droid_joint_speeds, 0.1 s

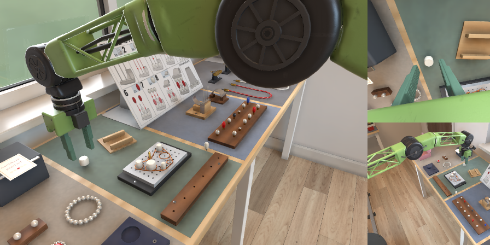R joints -3 83 26 0 71 3, 1199 56 45, 0 0 -100, -1 -100 0, 46. Torso joints 741. Camera 673 360 446, 48 -72 -50, -84 -54 -2

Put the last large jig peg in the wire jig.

[0.00, 0.10, -0.10, 0.00, 0.01, 0.00, 0.66, -0.001]
